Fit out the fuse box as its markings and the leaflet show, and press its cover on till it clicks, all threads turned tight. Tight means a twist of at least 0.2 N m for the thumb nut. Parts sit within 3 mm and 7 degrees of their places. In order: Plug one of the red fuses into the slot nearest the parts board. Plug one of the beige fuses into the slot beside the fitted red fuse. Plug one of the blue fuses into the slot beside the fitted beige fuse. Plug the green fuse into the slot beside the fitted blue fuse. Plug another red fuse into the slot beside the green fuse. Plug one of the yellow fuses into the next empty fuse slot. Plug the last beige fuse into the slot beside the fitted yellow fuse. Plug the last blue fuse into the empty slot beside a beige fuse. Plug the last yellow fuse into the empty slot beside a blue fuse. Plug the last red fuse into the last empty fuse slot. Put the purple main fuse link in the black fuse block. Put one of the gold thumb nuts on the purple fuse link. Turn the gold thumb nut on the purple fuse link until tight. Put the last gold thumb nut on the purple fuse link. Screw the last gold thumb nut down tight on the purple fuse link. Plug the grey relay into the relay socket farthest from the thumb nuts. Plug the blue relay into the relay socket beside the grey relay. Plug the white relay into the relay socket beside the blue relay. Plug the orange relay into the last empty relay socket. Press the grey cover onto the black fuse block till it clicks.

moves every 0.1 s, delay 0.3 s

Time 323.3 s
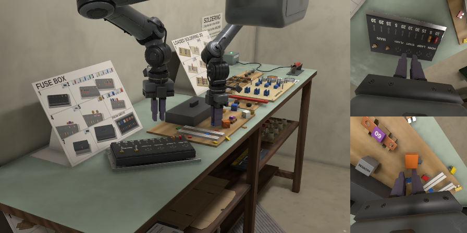C519 R544658679500600500542500409019e577548734 L488627608500600500596500528014e450524555

R500500500
hold
hold
hold
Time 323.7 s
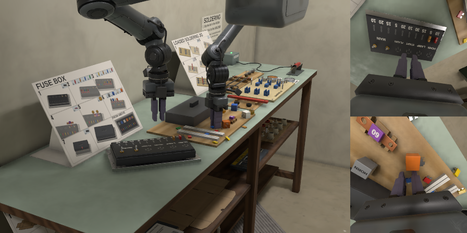C519 R543660679500600500541500409019e577548734 L488627608500600500596500528014e450524555

R499500499
R496500498
R492500497
R488500495
R487500495501500499500
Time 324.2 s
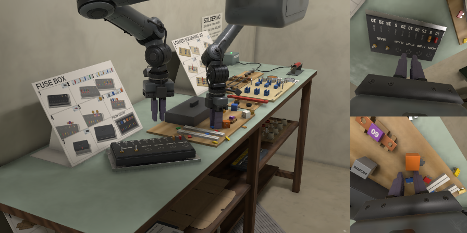C519 R543660679500600499541500409027e577548734 L488627608500600500596500528014e450524555

R489500495
R492500497
R497500499
R499500500
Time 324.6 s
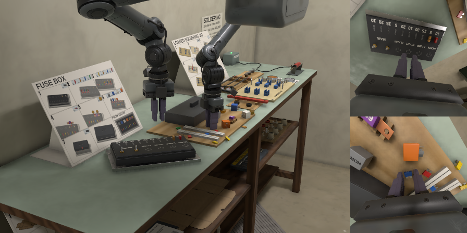C519 R538660677500600500541500409027e573550732 L488627608500600500596501528014e450524555

hold
hold
hold
R500500500500500500487
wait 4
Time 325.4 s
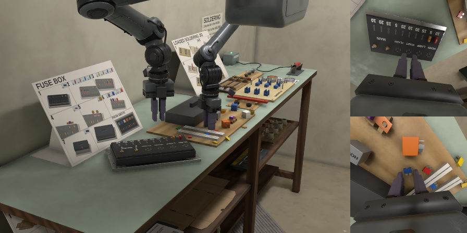C519 R537660677501600500541500409027e571550731 L488627608500600500596501528014e450524555

hold
R500499499 L501500500
R500495499500499500500 L503499501502499498500
R499491499500497501500 L507499502503497495500
R497487497499491502500 L513499504505495492500
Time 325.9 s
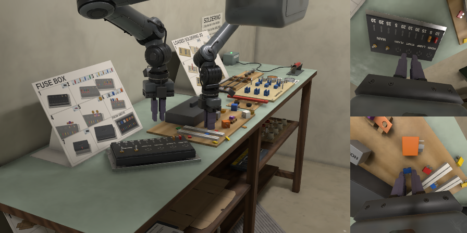C519 R537660677501600500541500409018e571550731 L488627608500600500596501528014e450524555

R496484493498482504500 L519499506507495489500
R494485486497470506500e498488506 L522498506508494488500
R491488482497460509500e496488505 L522498506508493487500
R489489480498456511500e498490505 L522498507508493486500
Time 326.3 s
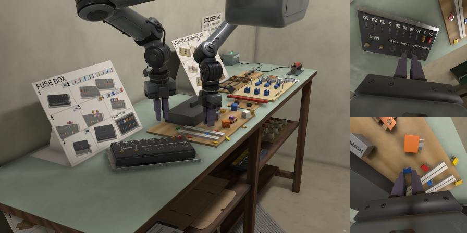C519 R536654675497600498555500416018e572547733 L494626610511599508594487533014e450526548

R490489480499455513500e499490505 L522497507508493485500
R490489480501454514500 L523497507507493485500
R489489480502454515500 L522497507507494485500
R489488479504455516500 L522496507507494485500
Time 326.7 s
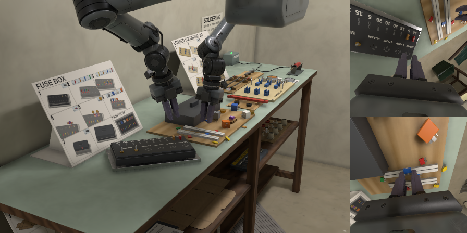C519 R532649667487599491590508458018e570544734 L503626612527594519586468539014e452528540

R489488479506455518500e494492502 L521496507506494485500
R490489479507456519500e492493501 L519497507505495486500
R489488480508457520500e501500500 L516498508505495487500
R490488480510457521500e503503500 L511499508503496491500
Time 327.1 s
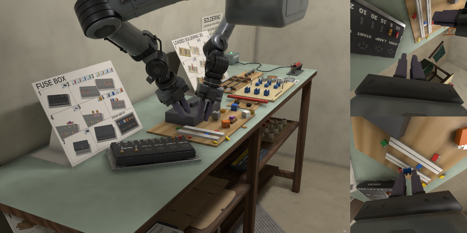C519 R527644658474595481592530525018e569540736 L512624615544584532572445543014e455533532

R490488479512458522500e506507499 L505500507502498495500
R489488480513460523500e506509498 L501500506
R490488480514461524500e514514497
R490488480516462524500e516516496
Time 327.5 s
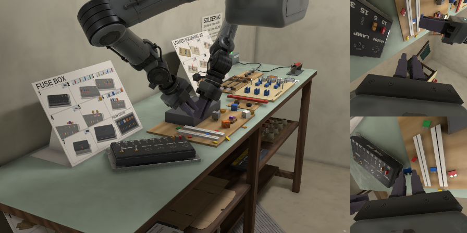C519 R522639648459587471537544582018e568540735 L518623619555573540559432543014e457537529

R491488481517464525500e513515495
R490489483516468524500e509513495
R492491485514473521500e508512495
R495494490510482514500e503507496
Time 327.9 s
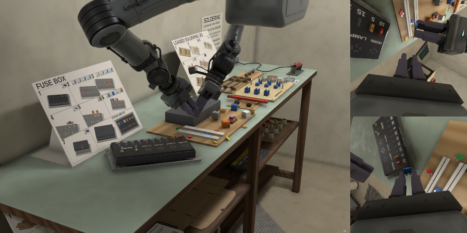C519 R518634640450579464479529593018e572545734 L518623620556573540559431543014e457537529

R497497495506490508500e500503498
hold
R500500499
R500500499500500500500
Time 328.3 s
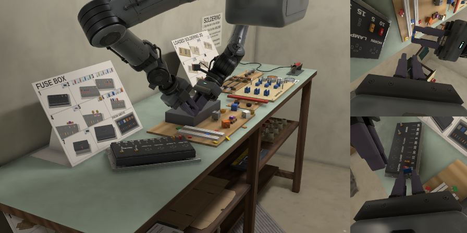C519 R515631635443571459444503583018e574549732 L518623620555573540559431543014e457537529

R500500500
L500501501
L498502507
L495504515
L492505521
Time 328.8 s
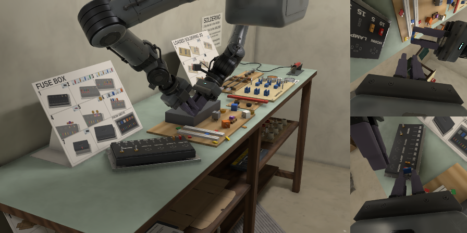C519 R515630634442571459442500582018e574550732 L518623620555573540559431543014e457537529

L490507524e495502526
L491506521e496501523
L494504516e499503516
L498503508500500500500
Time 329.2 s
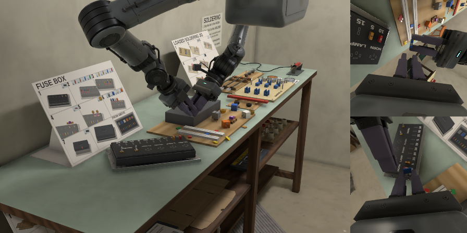C519 R515630635442571459442500582018e574550732 L516625626556573540559431543014e457539534

L500502503500501500486
hold
L499500500500500500500
hold
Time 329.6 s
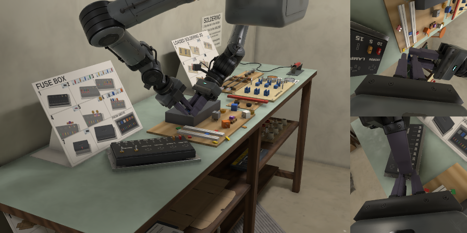C519 R515630635443571459442500582018e574550732 L514627633556573540559431543014e455539542

hold
hold
R500499500500500500510
R500499500500500500509
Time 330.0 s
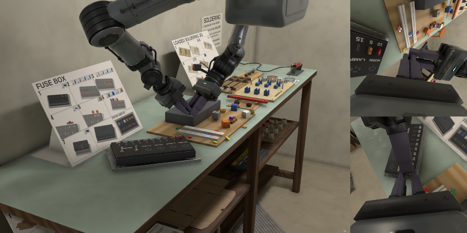C519 R515631635443571459442501582018e574550732 L513627633556573540559431542005e455539542

hold
hold
L500499500
R502499502500501499500 L498497498
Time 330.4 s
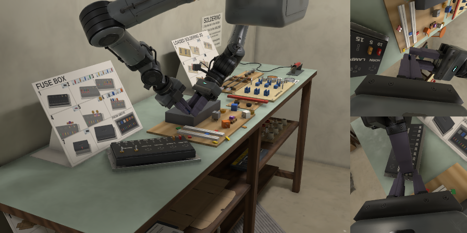C519 R515630634443571459442501582028e574550732 L513627633556573540559431542005e455539542

R503497505499502498500 L495495496499500501500
R501499513497508492500 L491497494498502505500
R499504521494516484500 L487500492497503510500
R494510527492523478500e505495504 L485507491495505515500
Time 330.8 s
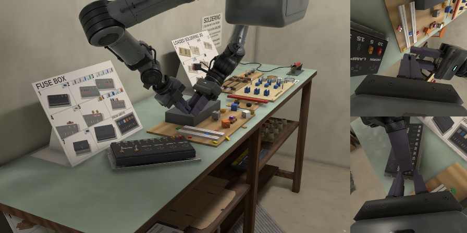C519 R516630635443572459443502582027e575549733 L512626632555573539559432543005e455538541

R491516532492529474497e508505499 L485514490492508519500
R491519535493534472500e497508495 L485518490490509521500
R489519537495536473500 L483518490490509522500
R488518535498537474500 L482517490489510522500
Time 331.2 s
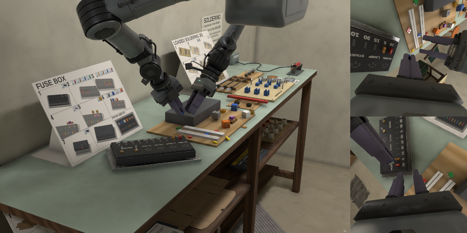C519 R514633645453581466470521593027e576546735 L507628628544584532573446542005e454535543

R489517534500539476500 L484517490488510521500
R490517535502540478500 L486516492490509518500
R490518534504539479500 L489516493491507514500
R490517529505534483500 L492515495494505509500
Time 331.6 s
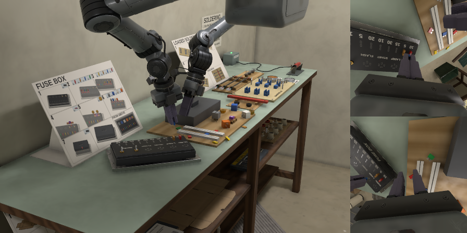C519 R509641660474595482533527591024e572549732 L500636624518598512591479536005e452533557

R492516523506528487500 L496513498497503504500
R496514514505518492500 L500510499
R498510506503509496500 L501507499
R499505502
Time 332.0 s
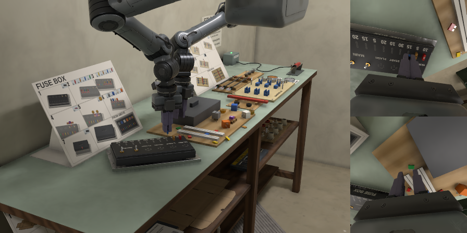C519 R505649675497600497583504555024e558553724 L495643621501600500596499528005e455535572

R499502500 L500501500
hold
L500500500
L500500500500500501500
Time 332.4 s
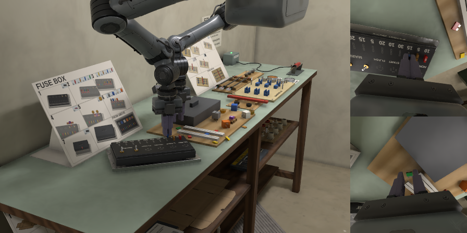C519 R504652677500600500587500549024e556554721 L496645621501600500596499528005e455536572

hold
hold
R501506500500501501500 L500501500499500502500
R501512500 L500502501499500505500
R502515501500501500500 L501503501499500504500
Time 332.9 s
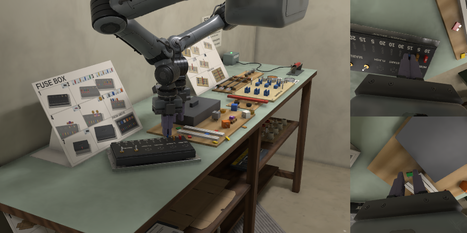C519 R504652677500600500587500549024e556554721 L496645621500600500596500528005e456536572

R500515500 L500503500
R499511500 L500504499
R500506500 L500506499
L500506500
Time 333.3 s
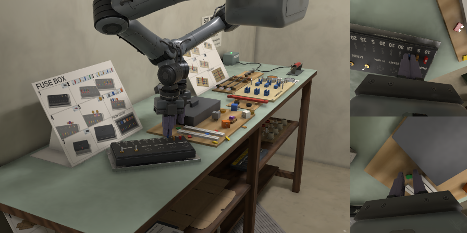C519 R505656677500600500588500548024e557556720 L496646621495600499596505528005e457537575

L501507499
R500500500 L501508499
L501508499
L500507499
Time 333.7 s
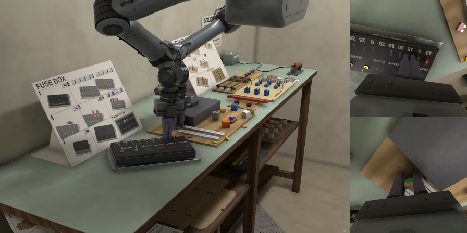C519 R505660677500600500588500548024e557557719 L496647621495600498596505528005e457538576

hold
L500502500
L500500500
R500500500
hold
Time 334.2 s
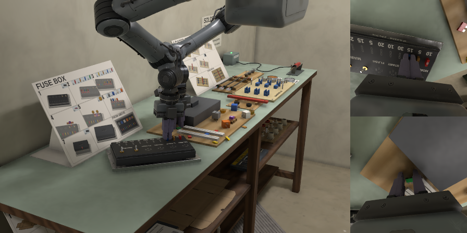C519 R505660677499600500588500548024e557557719 L496649621495600498596505528005e457539576

hold
R500500500499500500491 L500500501500500500510
L500500500500500500509
hold
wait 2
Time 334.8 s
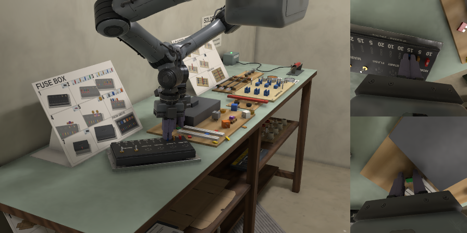C519 R505660677499600499588501547024e557557720 L496649621495600498596505528005e457539576

hold
R500500500500500500496 L500499500
R498497501 L500495500
R494494502 L499489499
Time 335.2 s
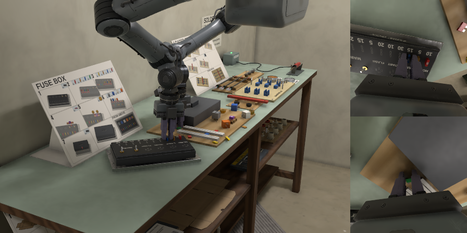C519 R505660677499600499588501547019e557557720 L496649621495600498596505528014e457539576

R488495504 L495480492500500499500
R485498505 L491471485501500498500e487477480
R487502504 L487465477501500498500e484471470
R492505503501500500500 L486465473500500497500e485471463
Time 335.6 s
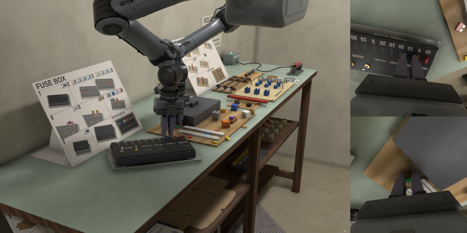C519 R503658678499600499588501547019e556557720 L495645621495600499596505528014e457537575

R497505501 L489472477500500497500
L492481485
L496491493500500499500
R501501501500500500510
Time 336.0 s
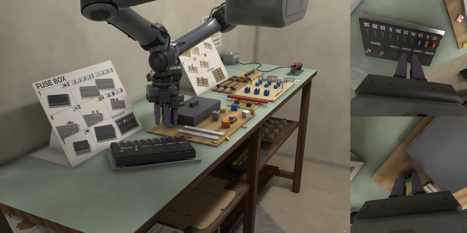C519 R498659679499600500588501547019e553557718 L489629610499600500596501528014e450524559

R500501500500500500505
hold
R500500500
hold
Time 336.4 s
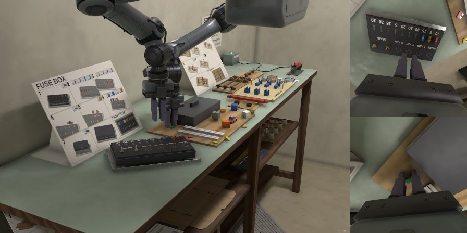C519 R498660679499600500588500548019e553557717 L488627608500600500596500528014e449522556

hold
hold
R501500498
R503500495
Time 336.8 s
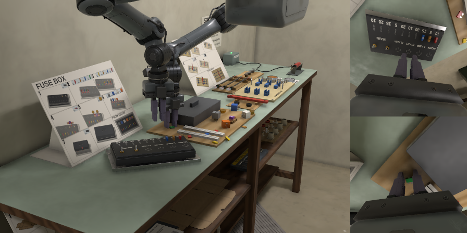C519 R498660679499600500588500548024e553557717 L488627608500600500596500528014e449522556

R505500490
R507500487
R506500488499500499500
R505500491
R502500495500500500500
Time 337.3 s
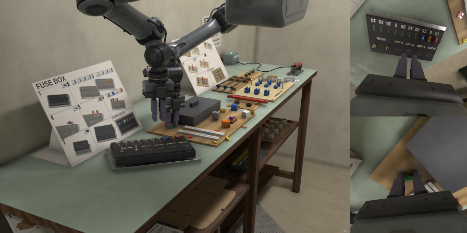C519 R500660676499600500588500547024e553558717 L488627608500600500596500528014e449522556

hold
hold
R500500500
hold
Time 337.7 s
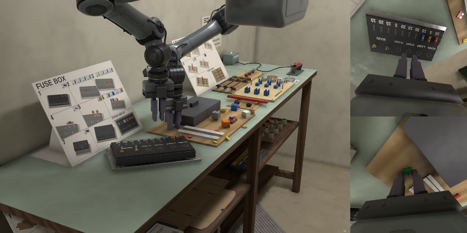C519 R501660673500600499588500547024e553558716 L488627608500600500596500528014e449522556

hold
R500500500500500500490
hold
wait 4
R500498500 L502500501501499499500
